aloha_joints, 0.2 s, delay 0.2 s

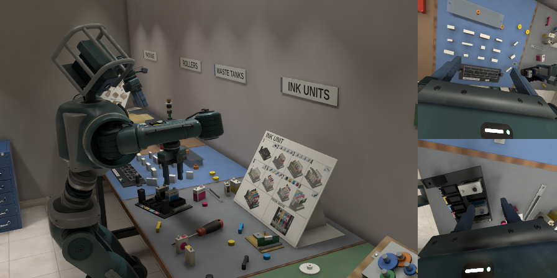R joints 98 23 -104 125 -90 77 -11, 305 -40 87, 0 1 -100, 93 37 1, 58. L joints -1 84 47 121 108 -111 35, 316 387 319, 33 -16 -93, -2 -99 16, 110. Torso joints 370. Base. Camera -214 -1623 703, 38 89 -27, 91 -40 -4
[-0.020, 1.474, 0.826, 2.117, 1.891, -1.932, 0.616, 1.00, 1.717, 0.405, -1.807, 2.182, -1.565, 1.340, -0.185, 0.52, 0.370, 0.000, 0.000, 0.000]

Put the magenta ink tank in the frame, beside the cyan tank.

[-0.020, 1.474, 0.826, 2.116, 1.891, -1.933, 0.616, 1.00, 1.716, 0.540, -1.828, 1.993, -1.522, 1.350, -0.568, 0.58, 0.370, 0.000, 0.000, 0.000]
